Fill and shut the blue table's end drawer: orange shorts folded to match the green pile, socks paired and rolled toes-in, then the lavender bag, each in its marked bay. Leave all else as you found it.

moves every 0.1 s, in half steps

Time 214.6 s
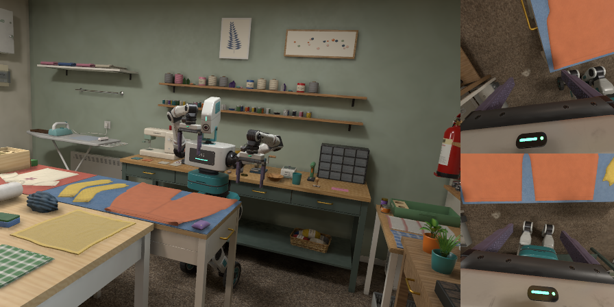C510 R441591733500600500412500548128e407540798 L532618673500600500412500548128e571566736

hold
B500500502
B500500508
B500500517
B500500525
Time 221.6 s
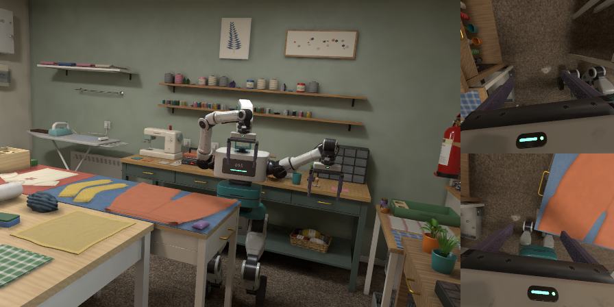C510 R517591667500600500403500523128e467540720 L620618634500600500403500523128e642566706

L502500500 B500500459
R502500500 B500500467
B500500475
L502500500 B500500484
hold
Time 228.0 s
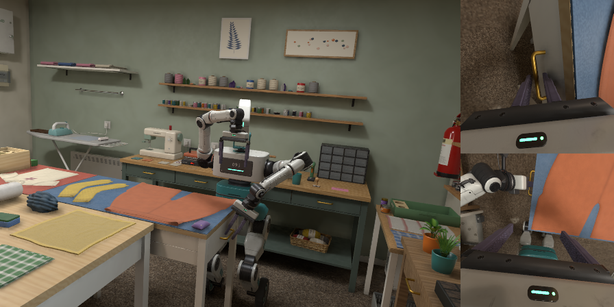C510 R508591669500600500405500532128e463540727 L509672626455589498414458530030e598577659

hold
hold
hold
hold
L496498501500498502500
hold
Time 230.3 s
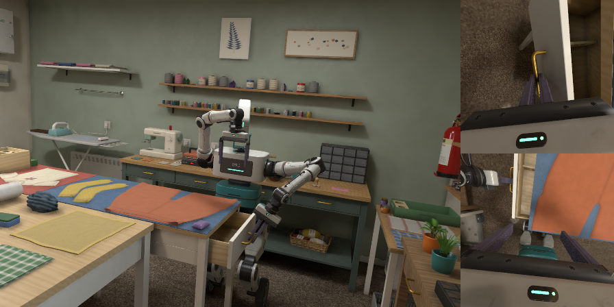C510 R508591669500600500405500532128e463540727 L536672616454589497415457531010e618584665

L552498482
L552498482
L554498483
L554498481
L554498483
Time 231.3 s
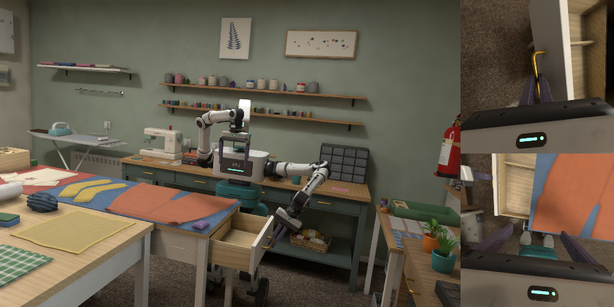C510 R508591669500600500405500532128e463540727 L560672608454589498415457531010e628589670

L552498482
L552498482498498500500
L552498482
L550498484
L543498484
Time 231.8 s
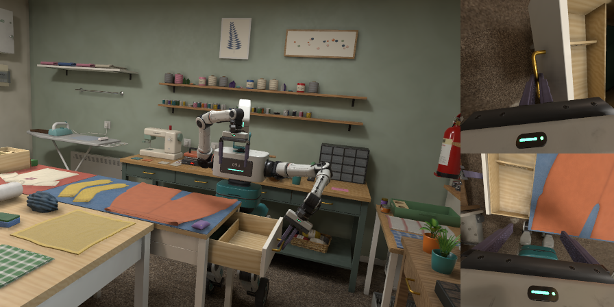C510 R508591669500600500405500532128e463540727 L570672604453588498415456531010e630591672

L534498488
L527498490
L520498493
hold
hold
L516498494
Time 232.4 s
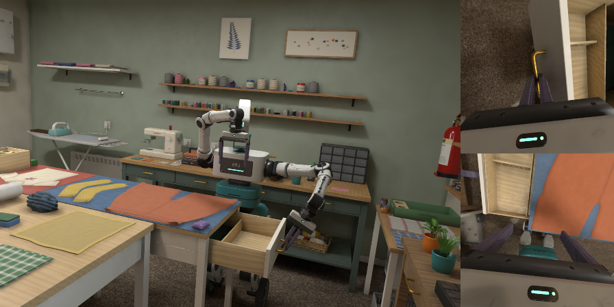C510 R508591669500600500405500533128e463540727 L573672603454589498415456531010e631592672

L523498491497498497500
L530498489495496495500e504490507
L536500486493496494500e506488510
L541500484491496494500e511494513
L548500481489496493500e515500514
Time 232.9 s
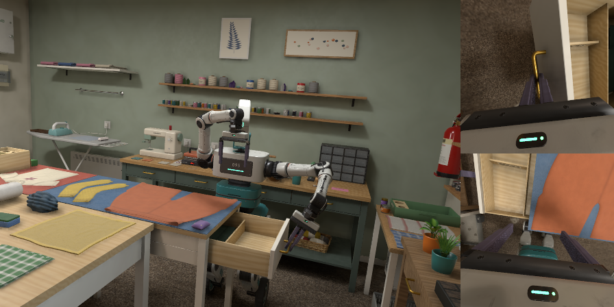C510 R508591669500600500405500533128e463540727 L578672602456589495414459531010e632591674

R502500500 L550500482489496493500e516500517
L550500480489496493500
L550500482489496493500
L550500480489496493500
L550500480489496493500e509492513
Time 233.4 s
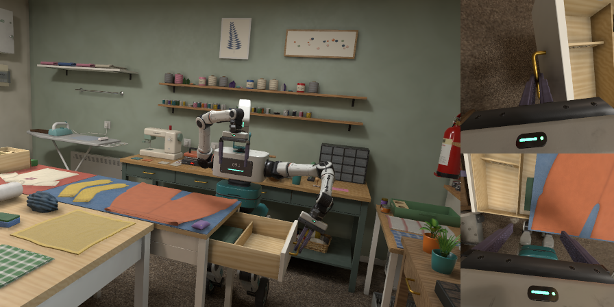C510 R508591669500600500405500532128e463540727 L589672598460591486411466532010e635591677

L548500481487496493500e509490513
L548500481489496493500
L549500479489496493500
L550500480489496493500
L550500480487496493500
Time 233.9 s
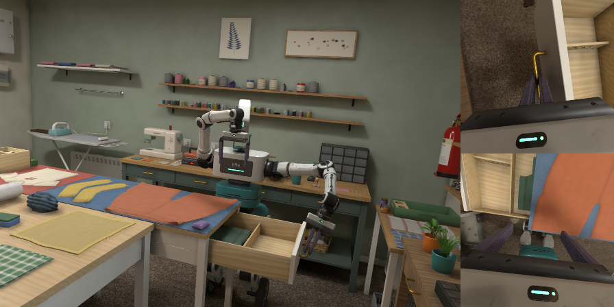C510 R508591669500600500405500532128e463540727 L600672594465591478409473533010e637590679

L549500479487496493500
L549500479489496493500
L549500479489496493500
L550500480487496493500
L550500480487496493500
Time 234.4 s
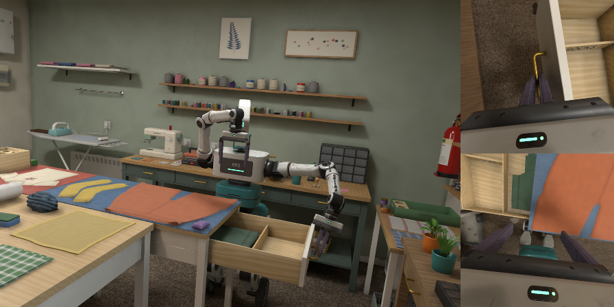C510 R508591669500600500405500532128e463540727 L610672590470590470408481533010e640592682

L549500479489496493500
L544500482491494494500
L539500483491494494500
L533500486
L528500486495496497500
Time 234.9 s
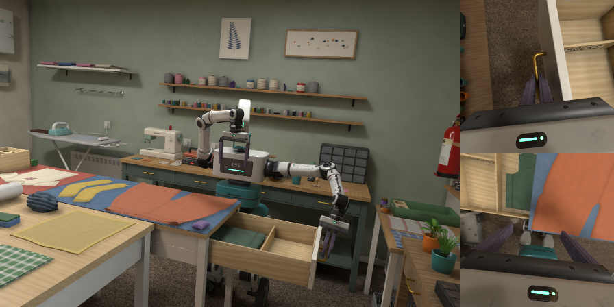C510 R508591669500600500405500532128e463540727 L618672587474590464407486533010e641593684

L519500490495496497500
hold
hold
L512500493
L515500491
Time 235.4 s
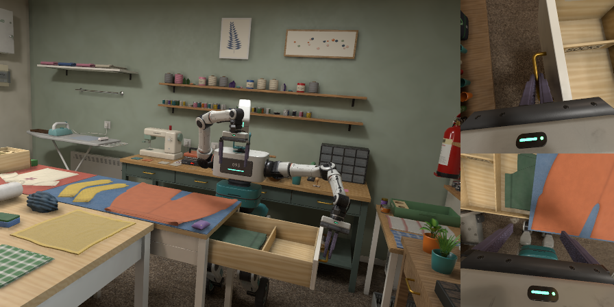C510 R508591669500600500405500533128e463540727 L620672586475589463407487534010e641593684

L519500490496496499500
L521500489
L521500489
L521500489496494499500
L521500489494494499500
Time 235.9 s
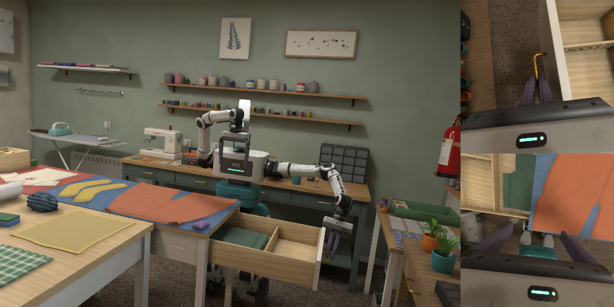C510 R508591669500600500405500532128e463540727 L622672585475589462407488533010e641594684

L524500487
L522500487
L521500489
L521500489
L521500489494496499500
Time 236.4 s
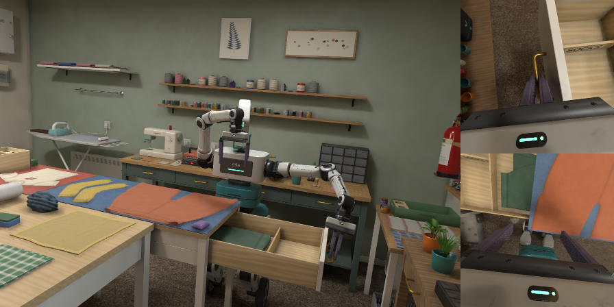C510 R508591669500600500405500532128e463540727 L625672584475589461407488533010e641595683

L522500487
L524500487
L522500487496494499500
L519500488
L521500489494494499500
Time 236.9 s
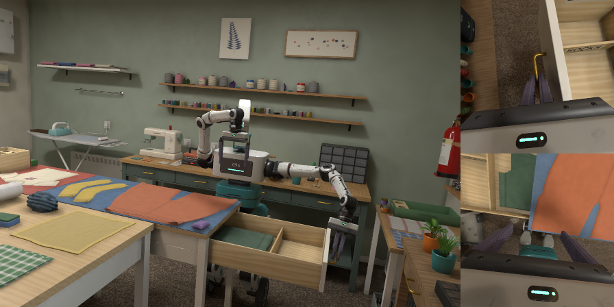C510 R508591669500600500405500532128e463540727 L628672583475588460406488533010e641595683

L522500487
L522500487
L522500487
L522500487
L522500487494494499500
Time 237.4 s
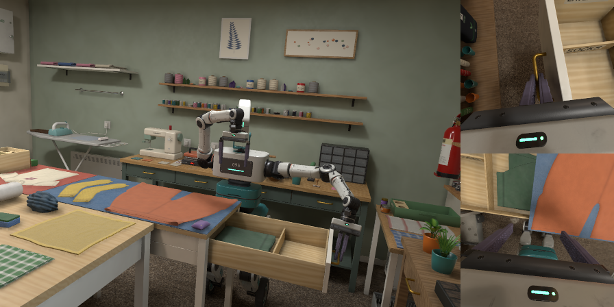C510 R508591669500600500405500532128e463540727 L631672582475588459406488533010e641596682

L522500487
L522500487
L522500487
L522500487494494499500
L524500487
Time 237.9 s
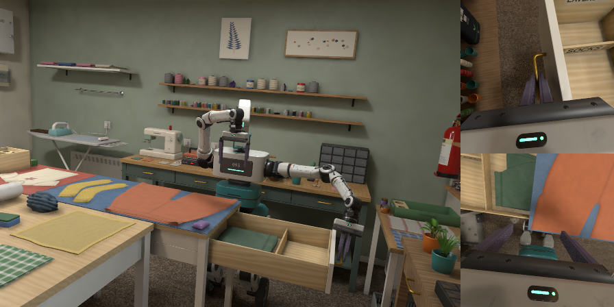C510 R508591669500600500405500532128e463540727 L634672581475587457406489533010e641596682

L522500487
L522502487
L522502487
L522502487494494499500
L522500487
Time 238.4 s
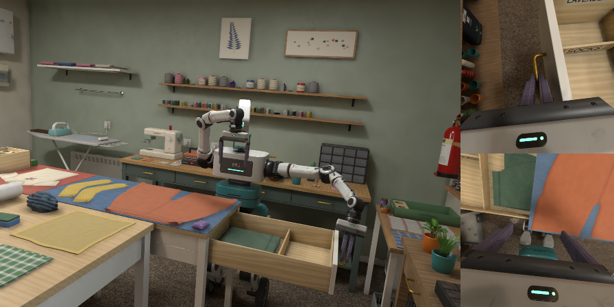C510 R508591669500600500405500532128e463540727 L637672580475586456406490533010e640597681

L522502487
L522502487
L522502487
L522502487494494499500
L522502485
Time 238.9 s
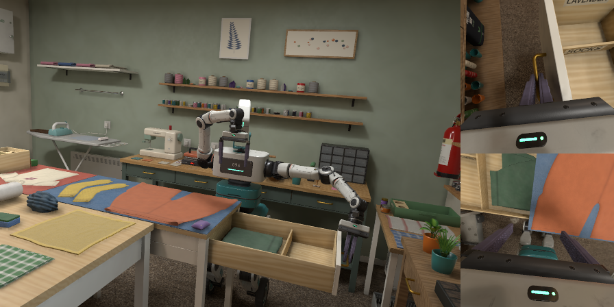C510 R508591669500600500405500532128e463540727 L640672579475586455406490533010e639598680

L522502487
L522502487
L522502487
L524502486495494497500
L529502485
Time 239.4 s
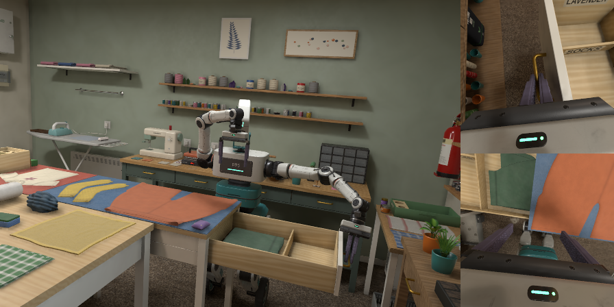C510 R508591669500600500405500533128e463540727 L641672578474586455406489534010e638599679

L500504498500500500500
hold
hold
hold
hold
hold
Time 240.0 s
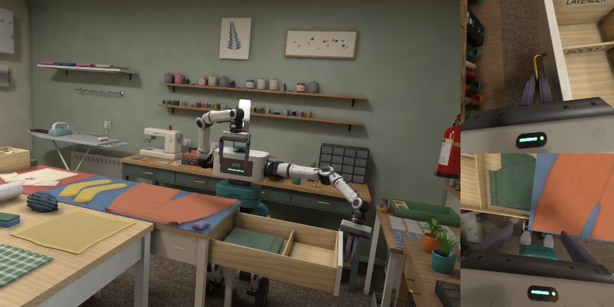C510 R508591669500600500405500532128e463540727 L641672578474585455407489534010e638598679

L505504497500500500517
L507504498
hold
hold
hold
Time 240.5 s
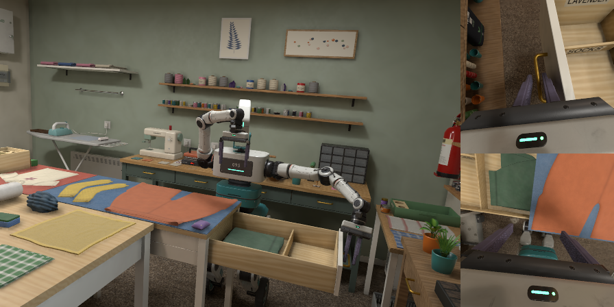C510 R508591669500600500405500532128e463540727 L642673578474585455407489534027e638599678

L500498500
hold
hold
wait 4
L500502500
hold
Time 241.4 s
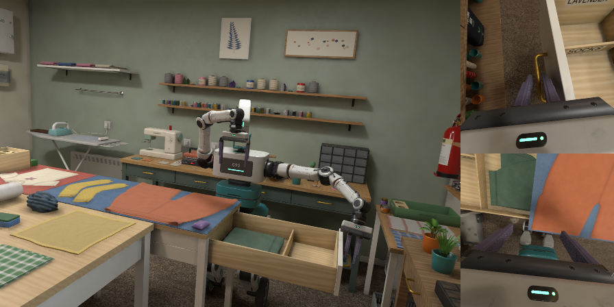C510 R508591669500600500405500532128e463540727 L642673578474585455407489534027e638599678

hold
hold
L502490507
L507480514
L510470519
L511462521
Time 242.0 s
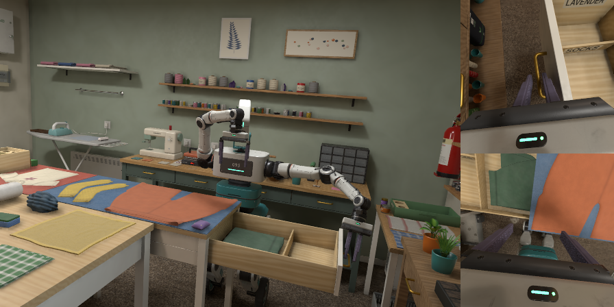C510 R508591669500600500405500532128e463540727 L643670580474585455407489534027e641597682

L513452524
L512444526502500499500
L504438526503500497500
L494436525506500493500
L485438527508500494500
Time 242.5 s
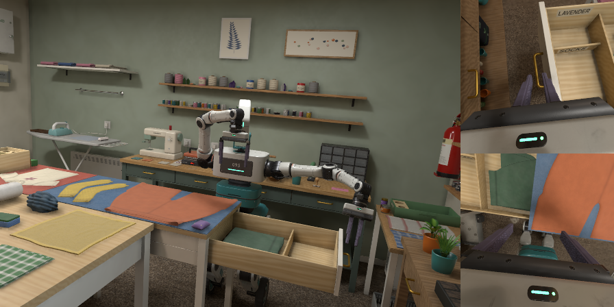C510 R508591669500600500405500533128e463540727 L645653588476587457406491533027e646595690

L474438529508500494500
L468446529506500493500
L464454528506500493540
L461462525508500494540
L460464521507500496540
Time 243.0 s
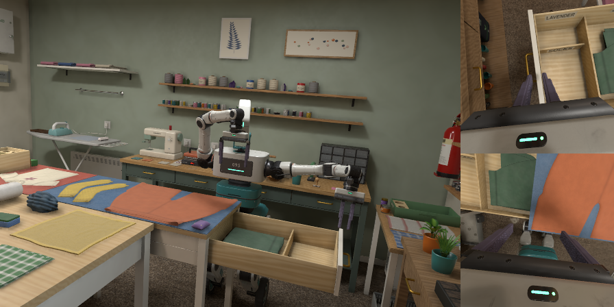C510 R508591669500600500405500532128e463540727 L636638595482591462406495533027e648592694

L458468520505500497540
L456470520504500499540
L452470519507502498540
L448470518507502498540
L447472515505500497540
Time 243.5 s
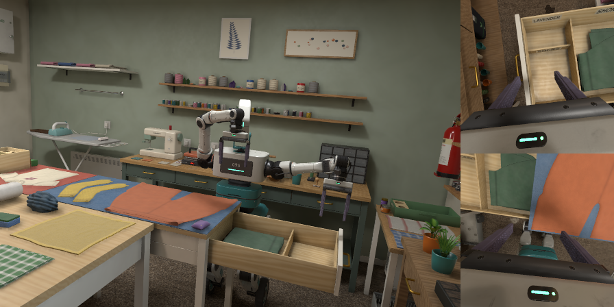C510 R508591669500600500405500532128e463540727 L623630601485593467406497533102e646587694

L447474515505500497526
L443474514505500497500
L441476514506502500500
L437478513506502500500
L433480512505500497500
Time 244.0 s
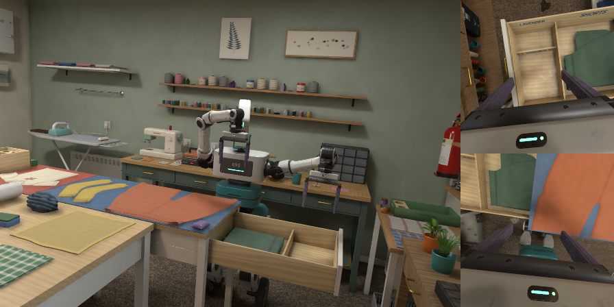C510 R508591669500600500405500532128e463540727 L607623605488595472406498533128e641577692

L429482511505500497500
L427484511505500497500
L426484508505500497500
L422486507504502499500
L418490504504502499500
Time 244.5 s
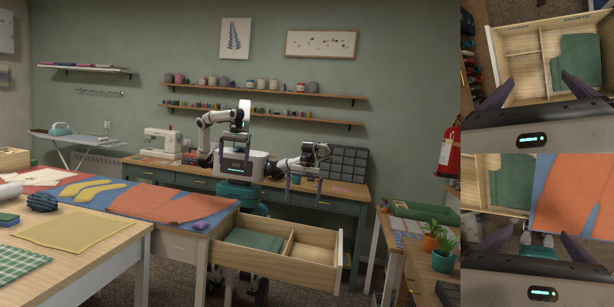C510 R508591669500600500405500532128e463540727 L589618607491597476405500532128e631566687

L418492504505500497500
L427494504505500497500
L437496503504500499500
L451498500
L463500499
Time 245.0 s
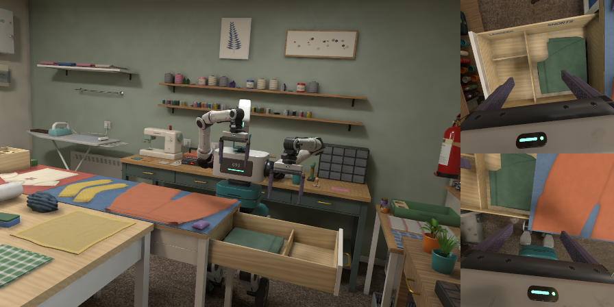C510 R508591669500600500405500532128e463540727 L567617608494598480405500532128e618559681

L482500499
L496500501
hold
hold
hold
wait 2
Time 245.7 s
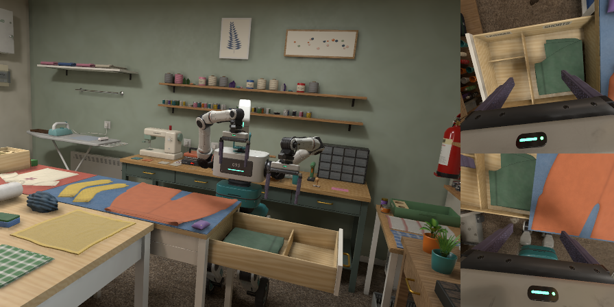C510 R508591669500600500405500532128e463540727 L565617609493598480405500533128e617559680

L502498499
hold
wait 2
B500500501
B500500506
B500500513
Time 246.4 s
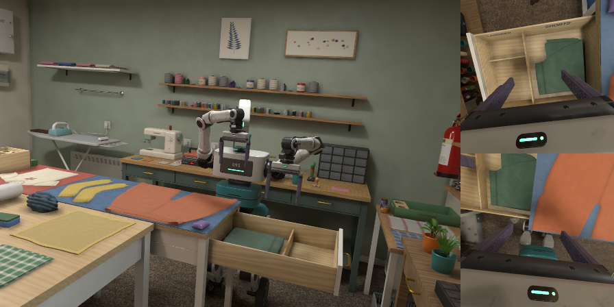C510 R509591669500600500405500532128e463540727 L566616609493598480405500532128e617559681

B500500520
B500500527
B500500533
R502500500 L502500500 B500500539
B500500545
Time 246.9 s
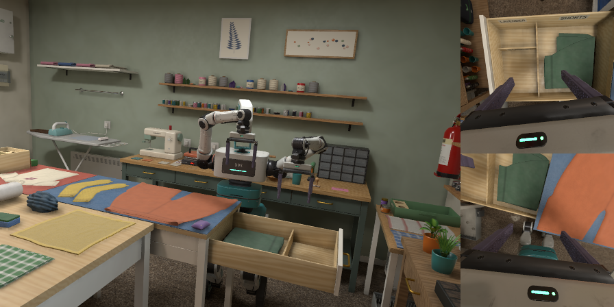C510 R517591667500600500403500523128e468540720 L581616613495598479403500523128e626559692

B500500551
B500500556
B500500560
L501500502 B500500565
B500500569
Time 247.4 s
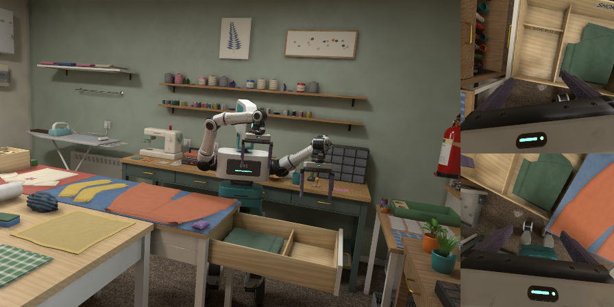C510 R540591668500600500400500499128e478540708 L614617631500598479400500499128e639559716

R502500500 B500500572
B500500575
L500500500 B500500578
B500500580
L500500500502500500500 B500500581
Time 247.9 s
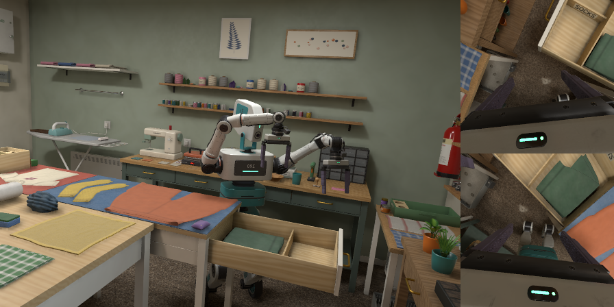C510 R564591675500600500404500472128e496540696 L646617659506598479404500473128e647559751

B500500582
B500500582
B500500581
B500500580
B500500579
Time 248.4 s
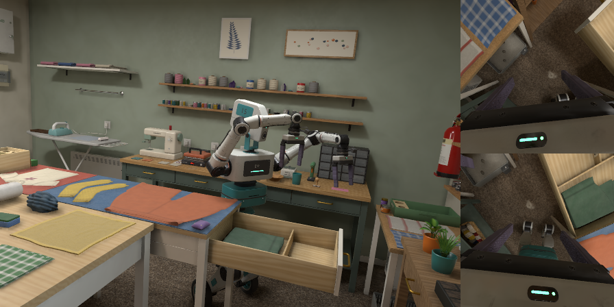C510 R591591693500600500419500441128e518540689 L673617706512598483419499441128e644559789

B500500577
B500500574
B500500571
B500500568
B500500564
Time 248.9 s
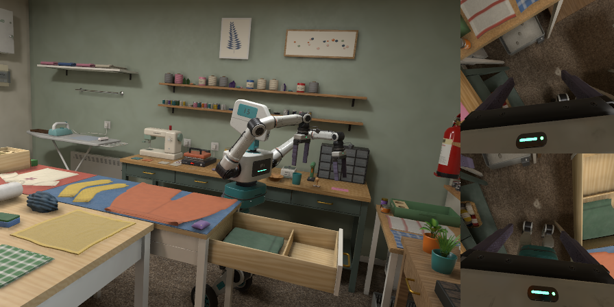C510 R606591712500600500437500422128e538540690 L682617745516598487437499422128e631559821

B500500559
B500500553
L500500498 B500500548
B500500543
R500500498 B500500537
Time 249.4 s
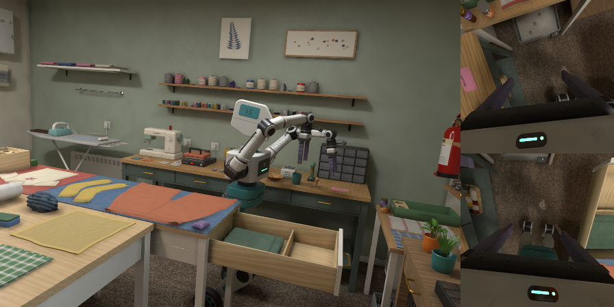C510 R615591731500600500457500410128e552540694 L682617781518598491456499410128e617559840

B500500530
B500500524
L500500498 B500500518
R499500498 L501500496 B500500511
hold
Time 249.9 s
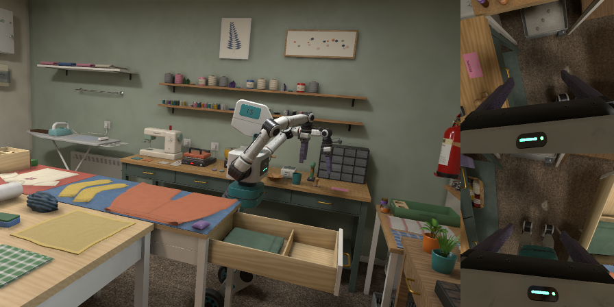C510 R617591739500600500465500407128e558540696 L679617794519598492464500407128e610559847

B496500500
B488500500
B479500500
B471500500
B464500500
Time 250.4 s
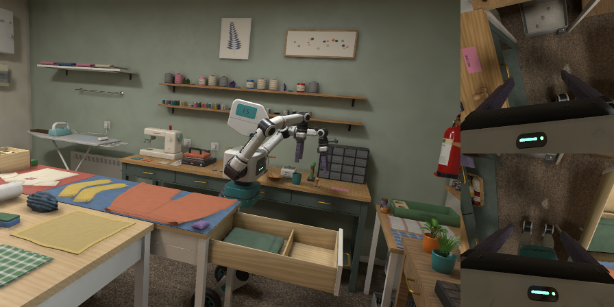C510 R609591742500600500464500407128e550540699 L672617797519598492464500407128e602559850

B457500500
L498498501 B451500500
B446500500
B441500501
B437500501
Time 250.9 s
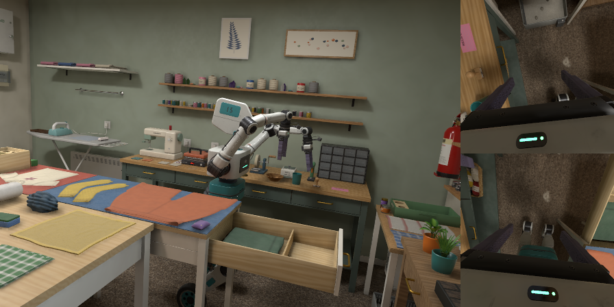C510 R583591752500600500465500406128e523540709 L645617807519598493464500407128e575559860

B434500500
B433500500
B432500500
B432500500
B433500500
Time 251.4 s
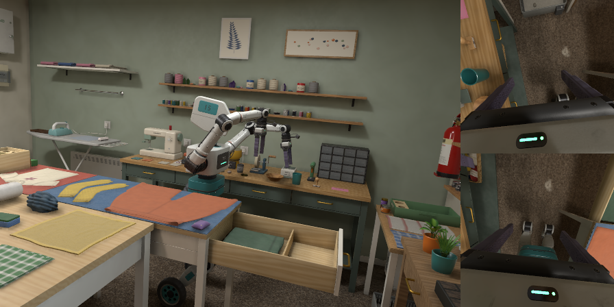C510 R547591765500600500465500406128e488540722 L609616821519598492464500407128e540559874

B435500500
R502500500 B438500500
B442500500
B448500500
B454500500
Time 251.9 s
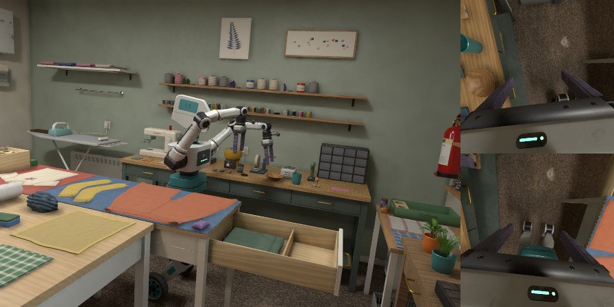C510 R516591777500600500465500406128e456540734 L578616832519598492464500407128e508559886

B460500500
B466500501
B474500501
B482500500
B491500499
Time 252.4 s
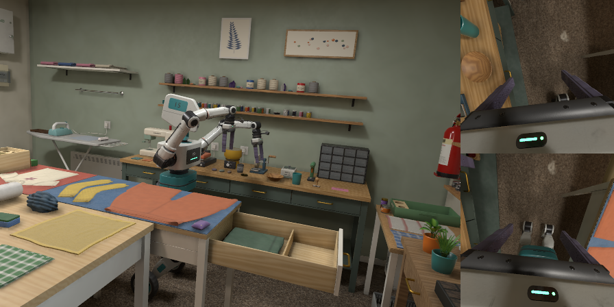C510 R500591783500600500465500406128e440540740 L562616839519598492465500406128e492559892

B497500498
B500500494
B501500486
B500500477
L500500498 B499500469
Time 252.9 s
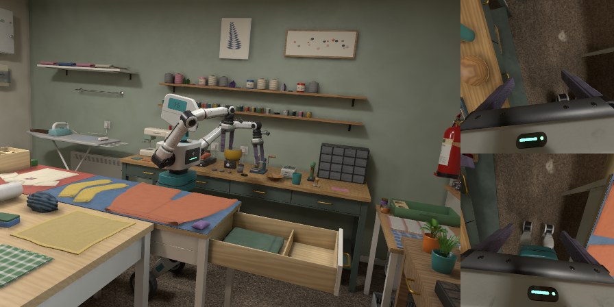C510 R498591780500600500461500408128e437540739 L563617832519598492461500408128e495559888

R498500500 L500500498 B499500462
B500500455
R500500498 L500500498 B500500448
B500500442
B500500437
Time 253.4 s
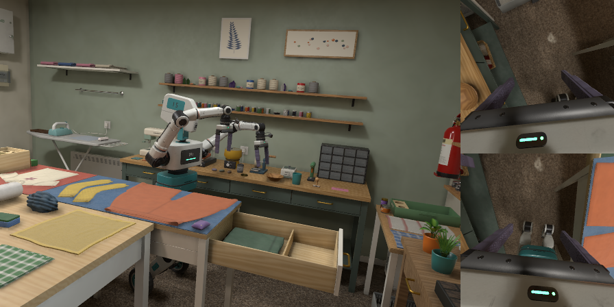C510 R492591763500600500445500417128e424540735 L565617803517598488444500417128e509558871

L500500498 B500500432
B500500428
B500500425
R498500500 L498500500 B500500423
B500500421
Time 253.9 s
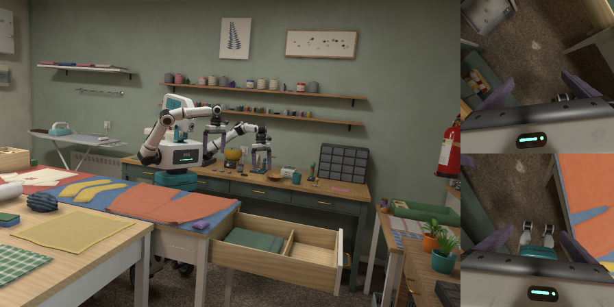C510 R477591742500600500423500436128e404540733 L558617759513598484423500436128e523558840

B500500420
B500500420
B500500421
B500500422
B500500425
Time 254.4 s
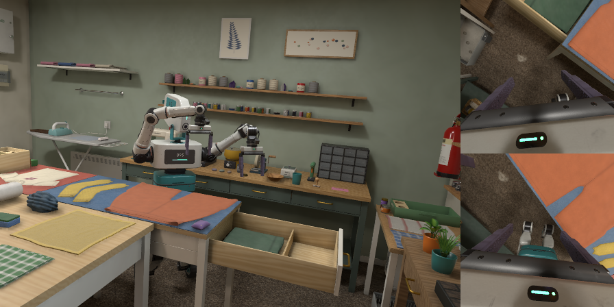C510 R454591724500600500407500462128e382540738 L537617715507598481407500462128e528558803

B500500428
B500500432
B500500437
B500500443
L502500500 B500500448
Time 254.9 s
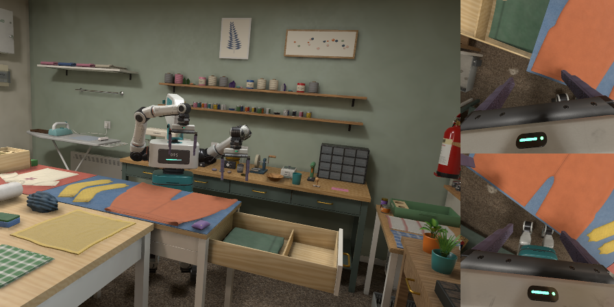C510 R432591715500600500401500487128e366540747 L510617685502598480401500487128e524558772

B500500455
R502500500 B500500462
B500500469
L501500502 B500500477
B500500485
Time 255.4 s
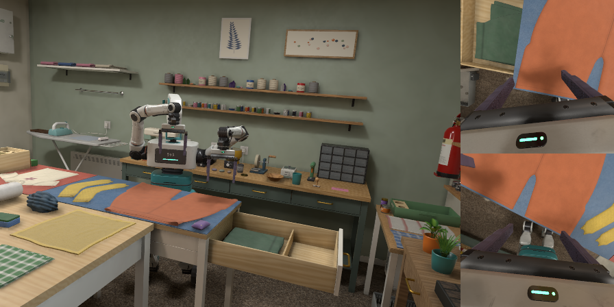C510 R419591712500600500400500501128e358540753 L492617673500598480400500501128e518558756

R502500500 L504500501 B500500493
hold
hold
hold
hold
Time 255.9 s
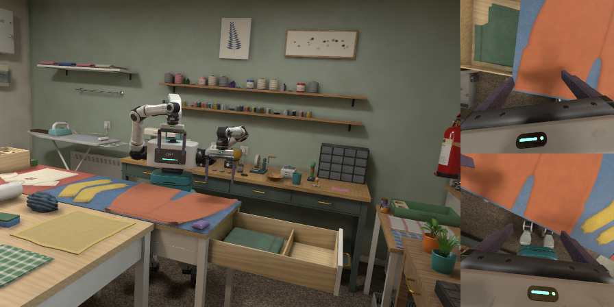C510 R418591712500600500400500502128e358540754 L491617672499598480400500502128e518559755

R490502489498500500460
R477502478496500501460
R466504465492502500460
R458508454490502499500
R448512444487502501500
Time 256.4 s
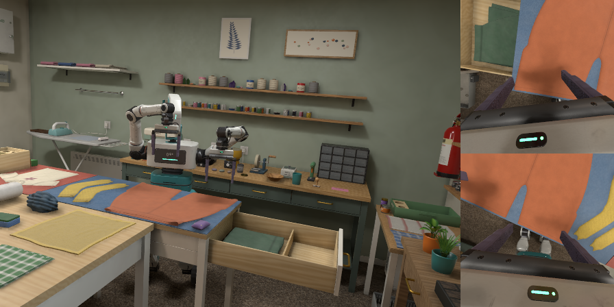C510 R411592705500600494400500503128e352540753 L491617672499598479400500502128e518559755

R442514436485502502500e463500499
R441516431483502502460e465500499
R443518430484502500460
R445520431485502500472e458516479
R448522429485502502500e462518478
